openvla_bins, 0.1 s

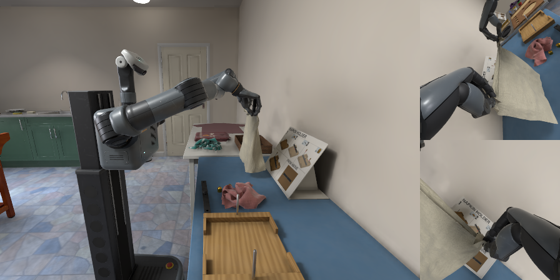R 229 -140 1049, 28 93 24, 95 -30 4, 0, tips 15 34 122, 23 45 123, 6 45 124, -13 48 121. L 229 -213 1311, 29 93 24, -44 -9 89, 0, tips 18 -43 120, 24 -56 123, 6 -43 122, -13 -48 121. Base. Camera 502, 0 -97 -25

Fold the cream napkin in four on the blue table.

135 118 125 129 128 126 0 128 128 128 128 128 128 128 128 128 128 128 128 135 121 124 128 129 126 0 128 128 128 128 128 128 128 128 128 128 128 128 128 128 128
